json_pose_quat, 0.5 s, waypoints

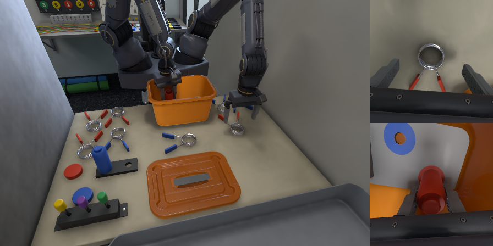R 288 -35 77, 0 0 -100, 14 -99 0, 43. L 513 203 71, 0 0 -100, -12 -99 0, 110. Base. Camera 1025 -210 557, -72 25 -64, 32 95 1
{"right": {"position": [0.288, -0.035, 0.077], "rotation": [0.001, -0.998, -0.069, 0.001], "gripper": 0.043}, "left": {"position": [0.513, 0.203, 0.071], "rotation": [0.000, 0.998, -0.059, -0.002], "gripper": 0.110}, "base": [0.000, 0.000, 0.000]}

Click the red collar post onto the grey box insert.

{"right": {"position": [0.289, -0.035, 0.076], "rotation": [-0.001, -0.998, -0.068, 0.004], "gripper": 0.061}, "left": {"rotation": [0.001, 0.998, -0.060, -0.003]}}
